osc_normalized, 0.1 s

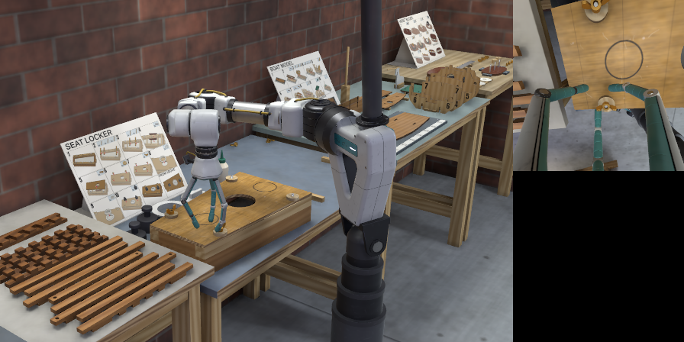R 429 -148 128, 0 0 -100, -99 12 0, 52, tips 0 -29 200, 25 15 199, -33 18 201. Base. Camera 995 1454 971, -38 -85 -37, -91 40 1

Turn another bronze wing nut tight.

[0.006, -0.012, 0.000, 0.000, 0.000, 0.000, 0.58, 0.000, 0.000, 0.000, 0.000, 0.000, 0.000, 0.008, -0.004, -0.003, 0.000, 0.000, 0.000]
